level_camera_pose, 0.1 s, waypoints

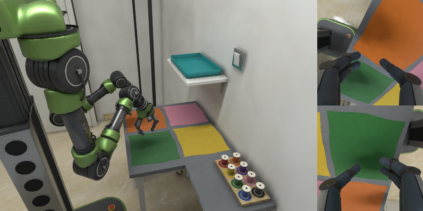R -80 657 893, 0 100 -1, -92 0 -39, 39, tips 0 -29 145, 12 28 146, -12 28 147. L -171 656 1089, 0 100 0, 78 0 62, 40, tips 0 29 145, 12 -28 146, -12 -28 146. Base. Camera 777, -2 50 87, 100 3 0
R480664473500600499408500461039t500500500i500500500m500500500 L457664522500600500578500562040t500500500i500500500m500500500 B500500500

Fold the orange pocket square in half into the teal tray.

R478664475500600500409500459040i500501500 L457664522500600500578500563040
